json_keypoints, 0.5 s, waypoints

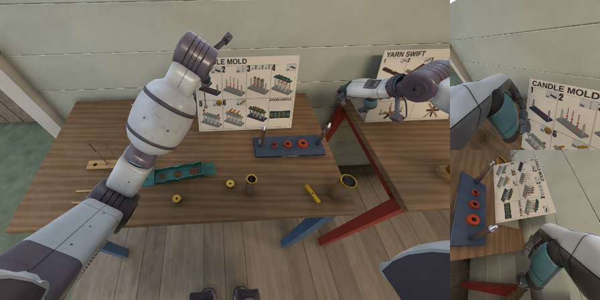R 648 -517 175, 33 -33 -88, 70 71 0, 45, tips 21 25 153, 30 90 155, 6 91 154. L 714 42 253, 31 -27 -91, -74 -67 -5, 0, tips 24 -48 132, 27 -68 135, 9 -55 79. Base. Head -3 55. Camera 105 -4 694, 57 -3 -82, -5 -100 0
{"right": {"points": [608.0, -476.8, 281.4, 625.1, -539.7, 175.6, 670.5, -493.8, 175.4], "thumb": [21.5, 25.4, 153.1], "index": [29.6, 90.2, 154.9], "middle": [6.0, 90.5, 154.4]}, "left": {"points": [677.0, 75.1, 361.9, 706.6, 35.7, 252.1, 721.5, 49.0, 253.1], "thumb": [24.5, -48.0, 132.5], "index": [27.5, -67.7, 135.0], "middle": [8.6, -55.1, 78.7]}, "base": [0.0, 0.0, 0.000], "head": [-0.053, 0.961]}

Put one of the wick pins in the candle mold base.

{"right": {"points": [607.5, -476.9, 281.2, 624.6, -539.8, 175.3, 670.1, -493.8, 175.1], "thumb": [21.7, 25.3, 152.8], "index": [29.6, 90.4, 155.0], "middle": [6.0, 91.1, 154.5]}, "left": {"points": [612.9, -94.1, 321.6, 636.4, -138.4, 212.1, 652.9, -127.2, 212.9], "thumb": [25.2, -51.7, 131.0], "index": [28.5, -64.3, 133.5], "middle": [8.6, -55.1, 78.6]}, "base": [0.1, 0.1, 0.000], "head": [-0.053, 0.960]}
